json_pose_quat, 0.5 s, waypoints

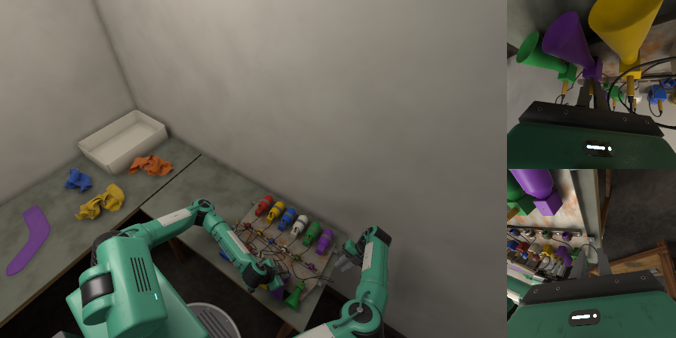R 682 -310 104, -48 21 -85, 15 -94 -32, 22. L 512 -156 62, 63 -31 -71, 45 89 1, 9. Base. Camera 154 -285 1145, 48 44 -76, 69 -73 1
{"right": {"position": [0.682, -0.310, 0.104], "rotation": [0.137, -0.955, -0.112, 0.237], "gripper": 0.022}, "left": {"position": [0.512, -0.156, 0.062], "rotation": [0.370, 0.214, 0.900, -0.082], "gripper": 0.009}, "base": [0.000, 0.000, 0.000]}

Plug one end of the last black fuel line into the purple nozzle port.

{"right": {"position": [0.682, -0.310, 0.105]}, "left": {"position": [0.512, -0.155, 0.063], "gripper": 0.020}}
